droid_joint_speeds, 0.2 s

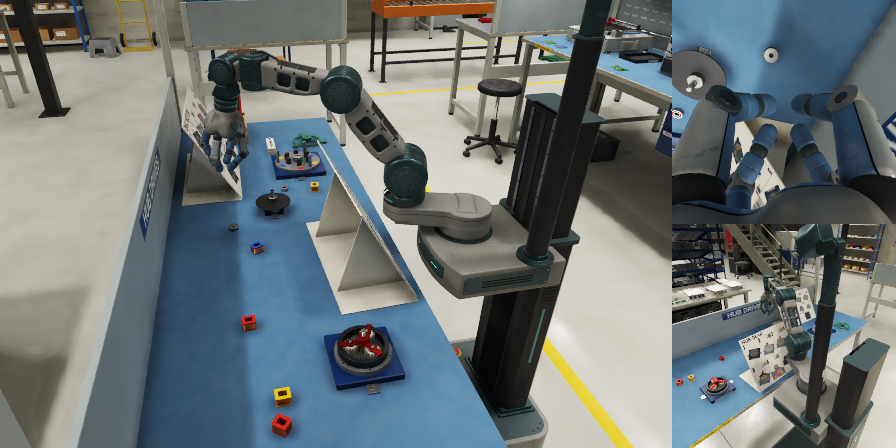R joints 20 -1 31 58 10 81 -5, 678 -238 1077, 15 -8 -98, 90 -40 17, 28, tips 0 -23 158, 24 0 157, 0 23 158, -23 0 158. Torso joints 579. Base. Camera 637 1058 1656, -18 -83 -53, -98 21 0

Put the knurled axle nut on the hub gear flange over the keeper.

[-0.69, 0.94, 0.45, -0.74, 0.05, 0.55, -0.41, 0.81, 0.000, -0.007, 0.000, 0.000, 0.000, 0.000, 0.000, 0.007, 0.000, -0.007, 0.000, 0.000, -0.003, 0.000, 0.000, 0.00]
